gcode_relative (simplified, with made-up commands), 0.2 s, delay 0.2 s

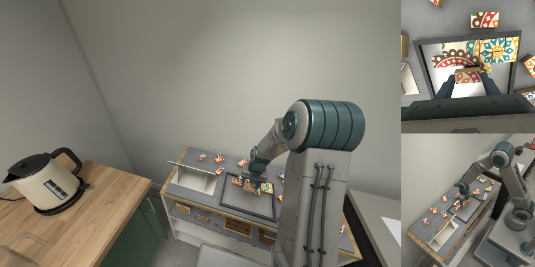R 477 49 885, 1 0 -100, -3 -100 0, 58. Base. Camera 6 174 1555, 75 22 -62, 28 -96 0

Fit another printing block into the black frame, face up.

G91 G1 X0.0 Y0.1 Z-7.0 A0.0 B0.0 C0.0 S48.3
